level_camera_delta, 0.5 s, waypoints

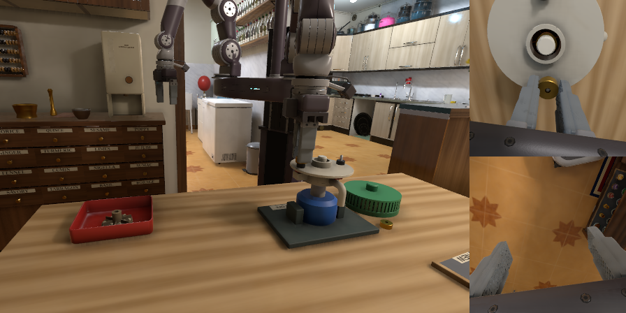R -277 79 1085, 0 100 0, 69 0 -72, 94. L 145 139 522, 0 100 0, 8 0 -100, 24. Base. Camera 305, 1 27 96, 100 -3 0

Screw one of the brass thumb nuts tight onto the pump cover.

R500500500 L501500499500629500476 B500500500
